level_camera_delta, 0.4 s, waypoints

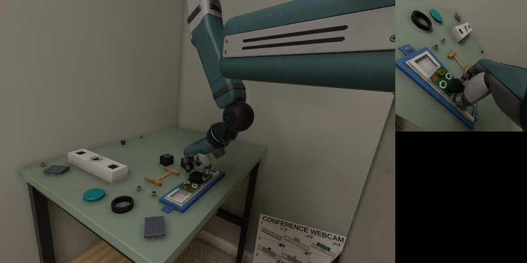R 21 291 559, 10 98 16, -85 0 52, 19, tips 15 23 124, 15 69 125, 6 45 63. Base. Camera 1133, 2 26 96, 100 -8 0

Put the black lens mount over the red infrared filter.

R500501500500500500506t500495500i500505500m500498500 B500500500
